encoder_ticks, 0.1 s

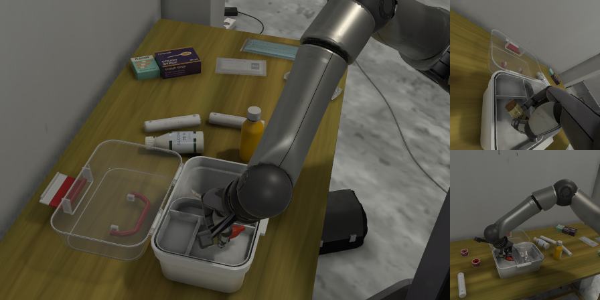R joints 127 -1 23 80 126 76 -43, 534 -130 101, 0 0 -100, -5 -100 0, 8, tips 13 25 104, 13 52 105, 6 38 53, -8 35 47. Torso joints 670. Camera 872 393 801, -42 -64 -64, -85 52 4
3495,2036,2305,2961,3484,2907,1559,8,13,25,104,13,52,105,6,38,53,-8,35,47,670

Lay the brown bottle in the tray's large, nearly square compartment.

3472,2032,2300,2958,3476,2891,1573,0,14,38,100,15,40,100,6,38,52,-8,35,48,670
